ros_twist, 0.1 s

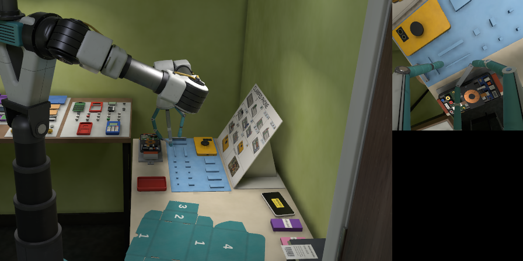R 535 -187 866, 12 -5 -99, -93 35 -13, 75, tips 0 -43 199, 39 22 200, -38 22 200. Base. Camera -913 -1261 1677, 77 50 -39, 56 -82 4

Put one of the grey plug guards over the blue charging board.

twist: {linear: {x: -0.038, y: 0.029, z: 0.020}, angular: {x: -0.02, y: 0.00, z: 0.73}}
gripper: {position: 0.060}
thumb: {thumb_x: 0.000, thumb_y: 0.000, thumb_z: 0.000}
index: {index_x: -0.013, index_y: -0.002, index_z: -0.007}
middle: {middle_x: 0.000, middle_y: 0.000, middle_z: 0.000}
cmd_vel: {linear: {x: 0.000, y: 0.000}, angular: {z: 0.00}}
